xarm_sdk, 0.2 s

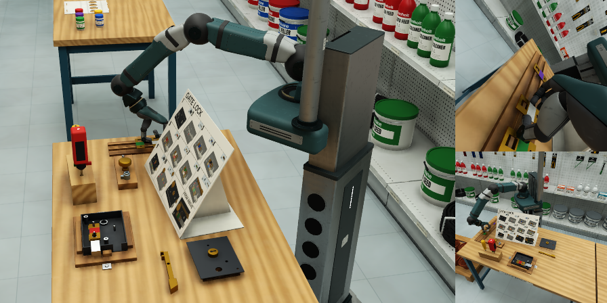R 516 166 13, -18 21 -96, -77 -64 0, 16, tips 17 23 107, 18 64 108, 6 43 75. Base. Camera -788 1656 1080, 49 -73 -48, -82 -57 3
arm.set_servo_cartesian([516.3, 165.6, 12.5, -179.9, 16.1, -49.9])
arm.set_gripper_position(139)
arm.move_thumb(16.9, 23.1, 106.8)
arm.move_index(17.8, 64.4, 108.0)
arm.move_middle(6.1, 43.2, 74.6)
base.move(0.0, 0.0, 0.0)

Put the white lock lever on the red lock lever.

arm.set_servo_cartesian([516.3, 165.6, 12.4, -179.9, 16.1, -49.9])
arm.set_gripper_position(101)
arm.move_thumb(16.9, 28.1, 104.8)
arm.move_index(17.8, 61.4, 106.0)
arm.move_middle(6.1, 43.2, 71.6)
